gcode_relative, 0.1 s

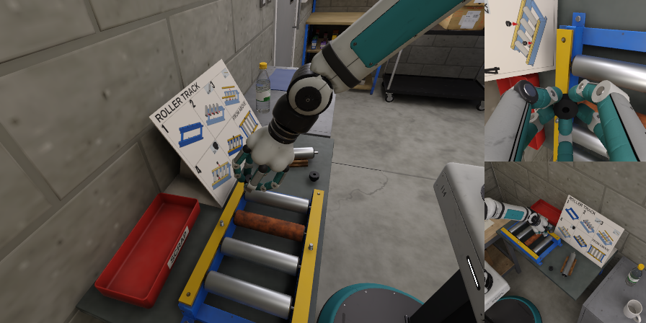R 566 29 129, 43 3 -90, -59 77 -26, 24, tips 0 -19 146, 19 -7 146, 12 16 146, -12 16 146, -18 -6 146. Base. Camera 425 426 527, 29 -72 -63, -94 -34 -5

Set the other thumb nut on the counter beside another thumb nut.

G91 G1 X-5.2 Y-12.3 Z0.5 A2.2 B-0.6 C-5.5 S9.0
